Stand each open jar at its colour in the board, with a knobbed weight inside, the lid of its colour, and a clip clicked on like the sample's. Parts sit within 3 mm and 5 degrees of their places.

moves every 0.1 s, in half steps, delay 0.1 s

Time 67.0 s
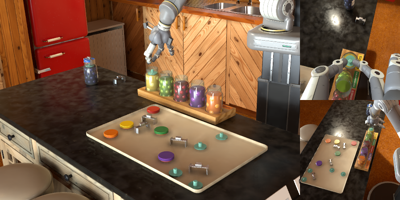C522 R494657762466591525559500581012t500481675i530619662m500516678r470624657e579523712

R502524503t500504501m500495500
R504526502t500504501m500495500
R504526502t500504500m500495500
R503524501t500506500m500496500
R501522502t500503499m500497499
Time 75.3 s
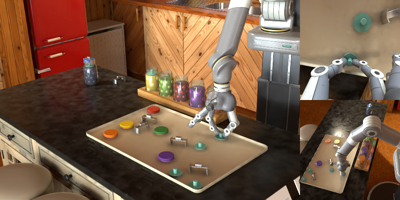C522 R559695639500600500421500561013t500480676i530619661m500515677r470619661e596541673

Rr500493505
Ri500496503
Ri500497502r500497502
hold
hold
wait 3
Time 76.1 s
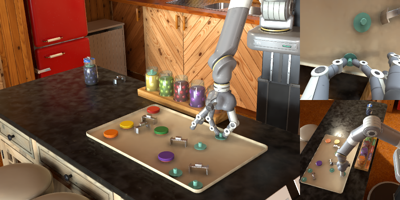C522 R559695639500600500421500561013t500480676i530611667m500516677r470611667e596541673

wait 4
R500486500
R498468501
R498444504i500499501
R496426509
R492420518500498500500
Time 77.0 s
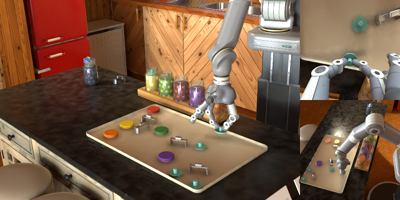C522 R559686640500600499421500561012t500481675i530611668m500515677r470611667e598536676

R488422526502496499500
R485430534502494499500
R480440540502490499500
R476448549502484499500
R474452555500478500500
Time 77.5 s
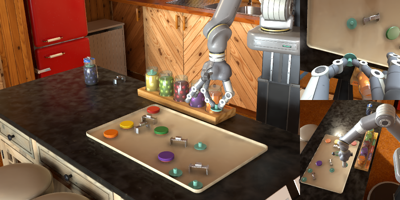C522 R555667649500600500417500555012t500481675i530610668m500515677r470611667e603523688

R472458563500476500500
R468464568502474499500
R464472573502470499500
R463478578502470499500
R460482585500468500500
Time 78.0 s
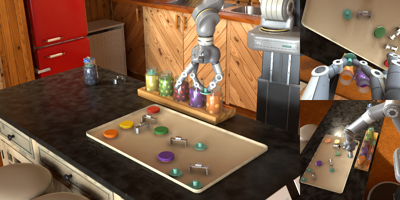C522 R546657667500600500405500532012t500481675i530610668m500515677r470611667e601515703

R458486590500466500500
R455492592503466501500
R456496594503466501500
R457498593502466499500
R456498594500466500500
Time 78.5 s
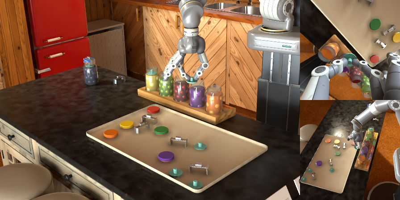C522 R534654692500600500400500500012t500481675i530610668m500515677r470611667e596511716

R454500595500466500500
R456500594503466501500
R456500594503466501500
R456498594500466500500
R456498594500468500500
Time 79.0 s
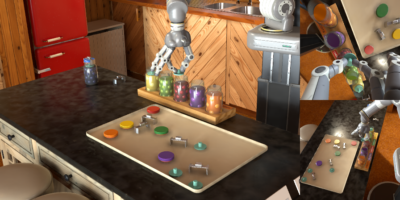C522 R522654718500600500405500468012t500481675i530610668m500515677r470611667e589512727

R457500593501474502500
R459500587501482502500
R464502580500490500500
R475508556500496500500
R485512530
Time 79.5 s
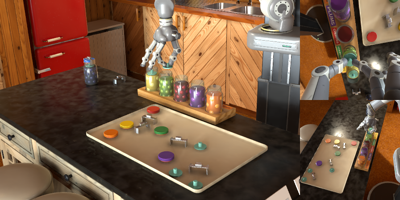C522 R511655742500600500413500451012t500481675i530610668m500515677r470611667e582515738

R495508508503500501500
R500502500
hold
hold
hold
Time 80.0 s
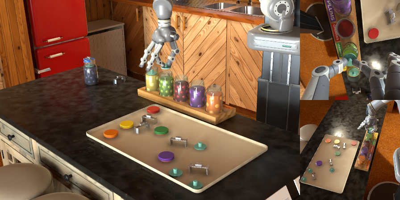C522 R510656744500600501413500450012t500481675i530610668m500515677r470611667e579517740

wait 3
R501506497
R501512495
R501516497
R500518500498498501500
R500518500
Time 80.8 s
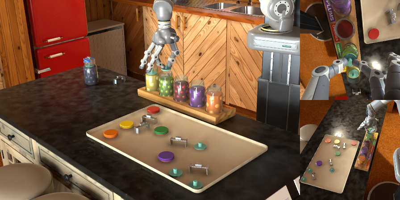C522 R510658744500600501413500450012t500481675i530610668m500515677r470611667e578518739

R502518499
R502516499
R500514500
R500508500
hold
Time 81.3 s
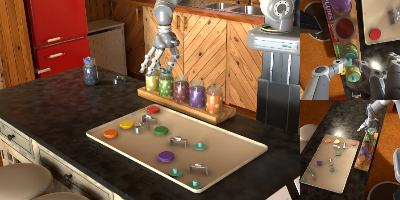C522 R510663744499600500414500450012t500481675i530610668m500515677r470611667e576520740

R500500500
hold
Rm500498500
Rt500501500m500499500
Rt500499500m500501500
Rt500498500m500502500
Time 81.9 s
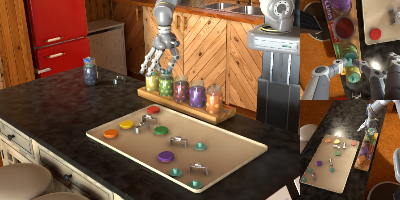C522 R510664744499600500414499450012t500481676i530610668m500516677r470611667e575520740

hold
hold
R500498500
R500484500t500499500
R500470500i500503498m500501500r500503498
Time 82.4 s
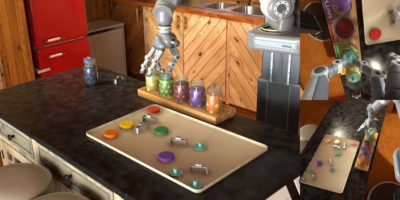C522 R510663744499600500414500450015t500479675i530610668m500517677r470611667e575520740

R502466499i500509494m500502500r500508494
R500470500t500499500i500511492r500511492
R500482500i500510492r500510493
Ri500506494m500501501r500506495
Ri500504497r500503497
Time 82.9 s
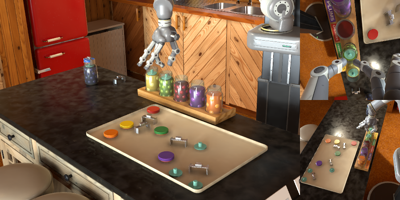C522 R510656744499600500414499450018t500478675i530621660m500519677r470623659e580516740

Ri500505496r500502498
Rr500505496
Ri500502498
hold
Rr500501499
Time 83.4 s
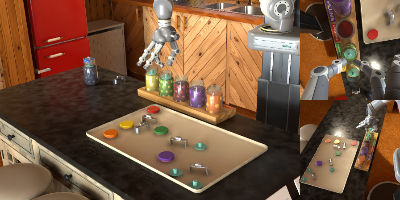C522 R510656744499600500414499450019t500478675i530623658m500520678r470624657e580516740

R502498499t500496501i500503497m500504500
R500490493t500491501m500509500
R502482480t500492500
R505488450499502498500t500494500
R506500420
R506512401499504498500
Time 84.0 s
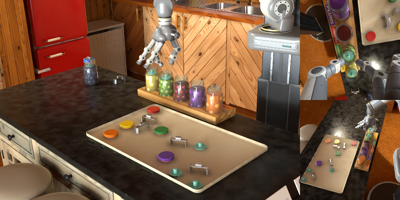C522 R511653738500600499413500450034t500471676i530622659m500528678r470625657e582515738

R508516395496508498500
R510516396493510497500e489512469
R510516396493510497500e489514469
R509518397493512497500e488516468
R508518395492514498500
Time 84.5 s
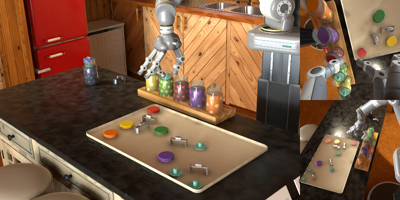C522 R513657710502600496410500457036t500470676i530622659m500529678r470625657e579518727

R509516397491516496500
R509516397489516497500
R508518395490516499500
R508518395490514499500
R510516396490514499500
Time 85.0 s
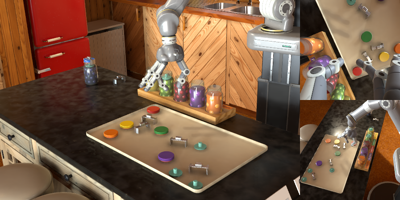C522 R515662681504599488404500471036t500470676i530622659m500529678r470625657e576523717

R509516397490516499500
R509516397490516499500
R510516396490514499500
R510516396490514499500
R509518397490516499500
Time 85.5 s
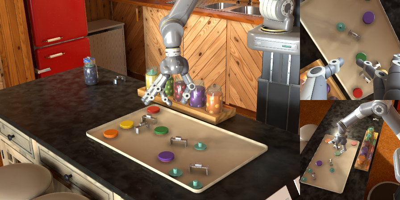C522 R518667652503598480401500485036t500470676i530622659m500529678r470625657e574530705

R509518397491516501500
R509518397489514502500
R510516396489514502500
R509516397489516502500
R509516397489516502500
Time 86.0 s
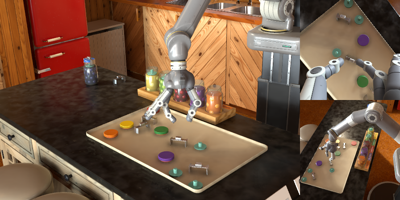C522 R520672623501596471400500499036t500470676i530622659m500529678r470625657e575540691

R509518397489516502500
R509518397489516502500
R509518397489514502500
R508516395490514503500
R508516395492512502500
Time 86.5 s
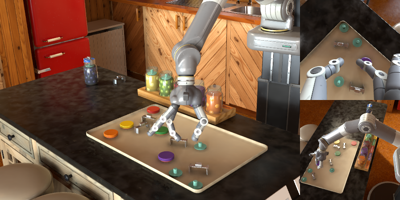C522 R523677594496593463401501514036t500470676i530622659m500529678r470625657e579552677

R509516397493510504500
R507518398495508503500
R507516403497506502500
R504518414497504502500
R501518443
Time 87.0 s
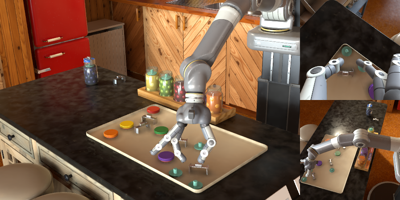C522 R525681565491591460403501523036t500470676i530622659m500529678r470625657e585573662

R501518474
R498510492
hold
hold
hold
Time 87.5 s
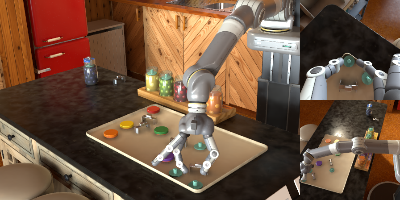C522 R526685557490591459403500524036t500470676i530622659m500529678r470625657e586585659

hold
hold
R501510502t500505500i500502498m500495500
R502520503m500494500
R502536503t500505500
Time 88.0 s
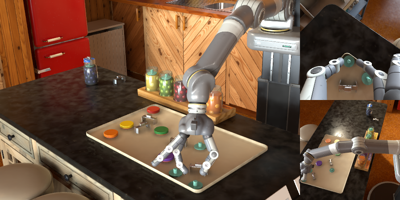C522 R526686557490591459403500524033t500471676i530622659m500527678r470625657e586585659

R502544503t500505500m500494500
R502540503t500505500m500494500
R502522499t500505500m500494500
R500510500t500505500m500494500
R500504500t500505500m500494500
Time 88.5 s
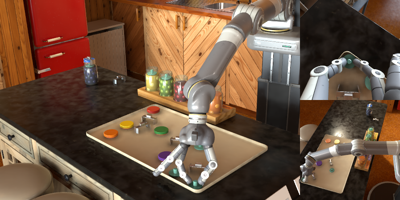C522 R526695558490591459403500524017t500478676i530621660m500518678r470625657e585591659

Rt500501500m500494500
Rm500498500
R500502500t500504498i500502498m500495498r500497502
Rt500505498i500499500r500495505
Ri500498502r500493506
Ri500498501r500492506
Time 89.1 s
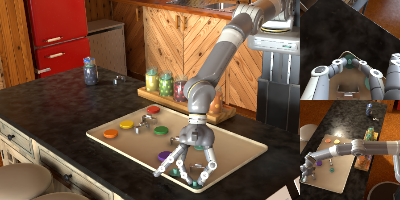C522 R526695558490591459403500524013t500479676i530619662m500515678r470622659e585591659

hold
Ri500500499r500495504
R500498500i500502498r500496503
R500486500
R499468503
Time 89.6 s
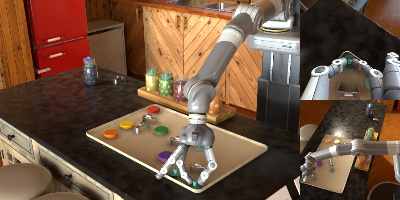C522 R526695558490591459403500524012t500479676i530612668m500514678r470613666e585591659

R500452516i500505496r500498501
R501446537500498500500
R498448564500496500500m500496498
R499454584502494499500
R497462597502492499500
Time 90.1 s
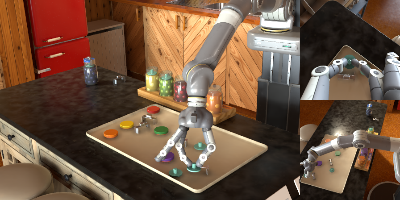C522 R526682568490590458402500522010t500480676i530612668m500514678r470610668e585572663

R499470603502488499500
R501478607502484499500
R499480608501482497500
R497480609501480497500
R497480609502480499500
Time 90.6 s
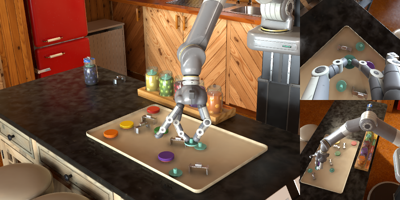C522 R526675597496590457400499509010t500480676i530612668m500514678r470610668e577548681

R499480608502480499500
R498480606501480497500
R496482607501480497500
R494482608501480497500
R496480607501480497500
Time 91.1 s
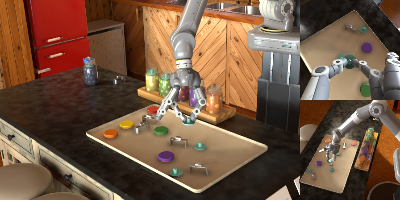C522 R526669626504590458401499490010t500480676i530612668m500514678r470610668e569536704

R497480609501480497500
R497482609502480499500
R496482607502480499500
R496480607501480497500
R494480608501480497500
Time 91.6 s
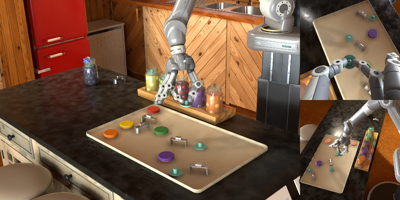C522 R526664656511591459404499471010t500480676i530612668m500514678r470610668e568528725

R494480608501480497500
R496480607501480497500
R497480609502480499500
R494480608502480499500
R496480607501482497500
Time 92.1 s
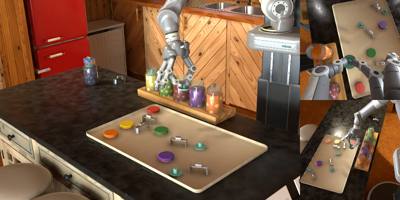C522 R526658685519591462411499454010t500480676i530612668m500514678r470610668e571523741

R497480609501484497500
R495480610500486500500
R497482609500488500500e512494548
R499490603501492497500e508500544
R497498593501496497500e504504535
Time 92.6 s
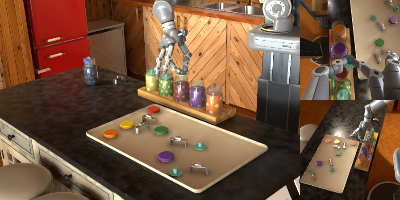C522 R526653715524591465418499442010t500480676i530612668m500514678r470610668e576520754

R497512562502498499500e497508523
R500520531
R499518510
hold
hold
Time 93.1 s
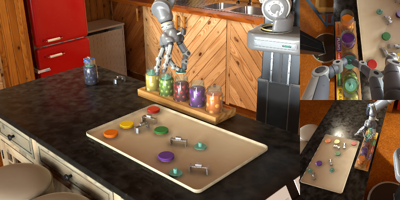C522 R526656727525590466419500441010t500480676i530612668m500514678r470610668e576522760

hold
hold
hold
hold
R503506501
R503512501
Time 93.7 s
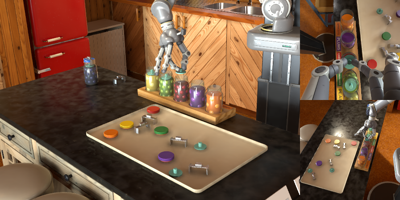C522 R525656727525591466419500441010t500480676i530612668m500514678r470610668e575522760

R503516501
R502516499
R502518499
R500518500
R500516500
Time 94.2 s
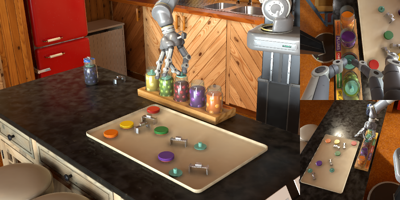C522 R526661727525591466419500441010t500480676i530612668m500514678r470610668e573524761

R500512500
R500508500
hold
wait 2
Rt500502500i500503498m500498500
Rt500501500i500501500m500499500
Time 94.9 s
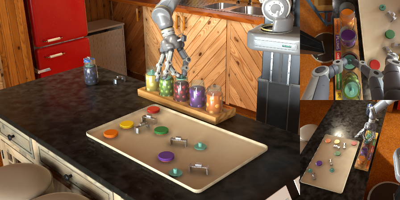C522 R526663727525591466419500441010t500480676i530612668m500514678r470610668e571525761

Rt500498500m500502500
hold
Ri500498501
Ri500497502
R500492500
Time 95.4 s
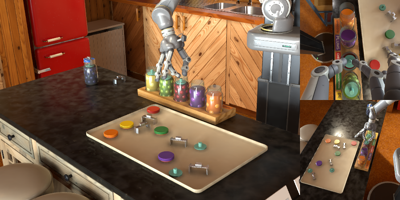C522 R526663727525591466419500441014t500479676i530612667m500515678r470610668e571525761

R500476500i500498502
R502468499t500501500i500506496m500502500r500506496
R502466499i500511492r500510493
R500476500i500512490m500502500r500511492
R500488500i500509492r500509493
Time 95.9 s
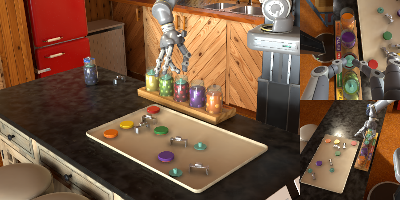C522 R526657727525591466419500441015t500479676i530614666m500517678r470615665e575522760

R500498500i500505496
Ri500505496r500503497
Rm500501500
Ri500505496r500501499
hold
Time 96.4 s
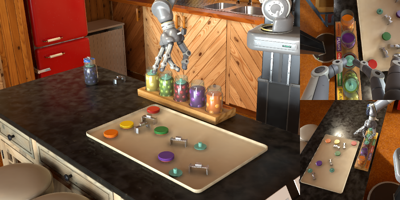C522 R526656727525591466419500441015t500479676i530622660m500518678r470623658e576521760

hold
R500490493t500491500m500509500
R498482480t500490500i500502498m500510500
R495490449500502500500
R492504421500506500500
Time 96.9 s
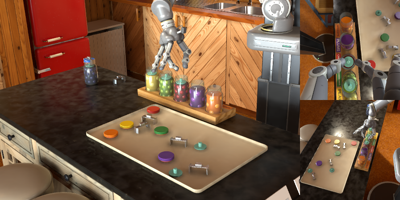C522 R526654724525591466419500441030t500473676i530623659m500526678r470625657e577520759

R489514404502510499500i500503497
R491518398503516501500
R493520397501522502500
R493520397499526503500
R491520398501528502500
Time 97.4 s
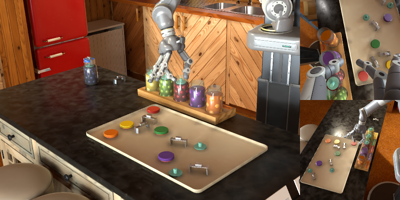C522 R523658696520591464411501454036t500470676i530622659m500528678r470625657e572523748

R491522398501530502500
R490522397502530503500
R492520396502530503500
R492520396502530503500
R491520398501530502500
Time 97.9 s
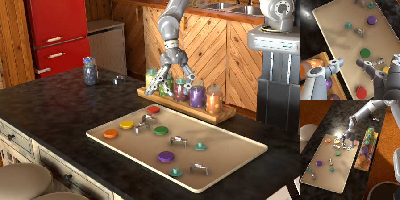C522 R520664668509592462402501480036t500470676i530622659m500528678r470625657e569526732

R493520397501530502500
R490522397502530503500
R490522397502530503500
R492520396501530502500
R490520397501530502500
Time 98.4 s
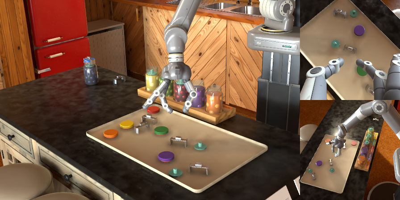C522 R518670639498593463400501508036t500470676i530622659m500528678r470625657e570532710

R489520395501530502500
R489520395503530501500
R490520397503530501500
R492520396501530502500
R489522395502528503500
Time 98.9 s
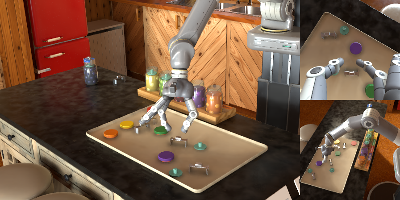C522 R515676611489594467407501536036t500470676i530622659m500528678r470625657e578544684

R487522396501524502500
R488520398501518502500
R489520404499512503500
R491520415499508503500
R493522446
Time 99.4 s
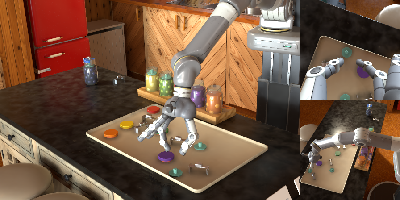C522 R512682583483594471414500552036t500470676i530622659m500528678r470625657e586567664

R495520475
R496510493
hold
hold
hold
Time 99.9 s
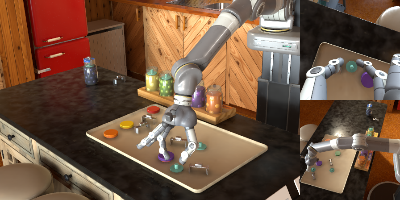C522 R511685577482594471415500552036t500470676i530622659m500528678r470625657e586577661

hold
hold
R500488504502502499500
R502478511503504498500
R504484526506510494500
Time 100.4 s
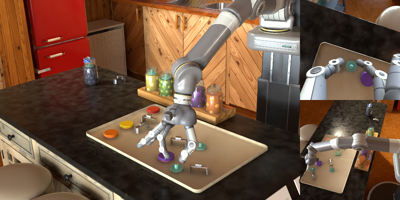C522 R511683578482594472415500553036t500470676i530622659m500528678r470625657e586577661

R507498535509516492500
R506512529510512494500
R505518516505506497500
R502514508
hold
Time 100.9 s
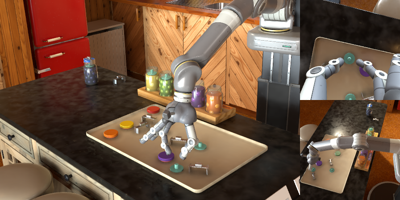C522 R513685585484597479421500561036t500470676i530622659m500528678r470625657e588575661

hold
hold
hold
R500510500t500505500i500502498m500496500
R500520500
R500536500m500496500
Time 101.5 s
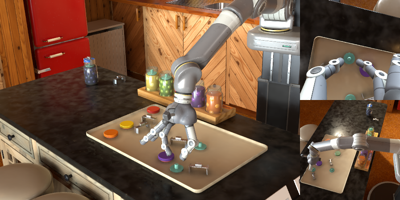C522 R513686585484597479421500561033t500471676i530622659m500527678r470625657e587575661

R499544498t500505500i500503497m500496500
R500538500t500505500m500496500
R500522500500500500500m500496500
R500510500t500505500m500496500
Rt500505500m500496500
